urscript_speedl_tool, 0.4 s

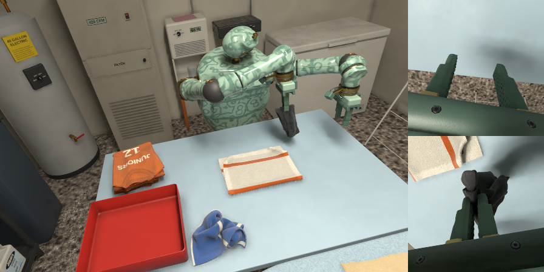R 271 577 917, 7 99 -13, -3 13 99, 7. L 491 632 872, 1 100 -1, -8 1 100, 50. Base. Camera 1584, -7 60 80, 99 12 0

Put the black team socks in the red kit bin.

speedl(in_tool([0.147, -0.125, -0.042, 0.15, 0.00, -0.09]), a=5) # right
rq_move(239) # right
speedl(in_tool([0.000, 0.000, 0.000, 0.00, 0.00, 0.00]), a=5) # left
rq_move(140) # left
set_base([0.000, 0.000, 0.000])
